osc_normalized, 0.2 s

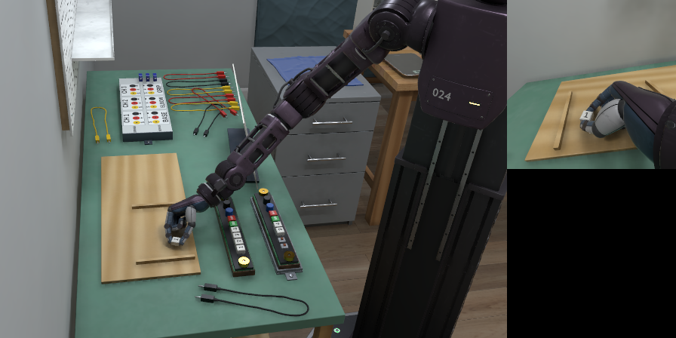R 371 -482 26, 69 28 -67, 38 -92 0, 7, tips 13 24 104, 13 50 105, 5 38 53, -9 35 47, -18 35 43. Base. Camera 1178 162 896, -73 -41 -54, -53 85 7

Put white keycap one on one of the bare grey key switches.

[-0.001, 0.001, -0.006, 0.000, 0.000, 0.000, 1.00, 0.000, 0.000, 0.000, 0.000, 0.000, 0.000, 0.000, 0.000, 0.000, 0.000, 0.000, 0.000, 0.000, 0.000, 0.000, 0.000, 0.000, 0.000]
